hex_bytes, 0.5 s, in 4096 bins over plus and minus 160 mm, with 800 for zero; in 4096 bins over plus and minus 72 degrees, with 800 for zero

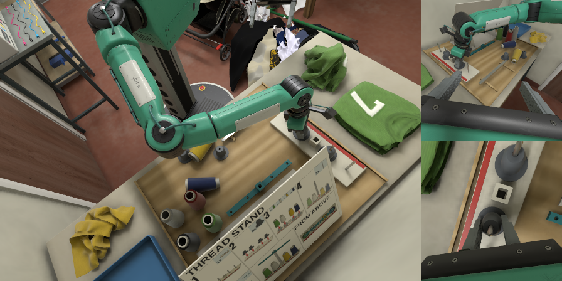R 200 725 363, 25 96 -10, -40 1 -92, 34. L 109 516 661, -25 41 -88, -95 7 30, 110. Camera 769, -15 89 43, 99 17 0

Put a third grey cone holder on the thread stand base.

7F380980580080080085D800800800800800800000
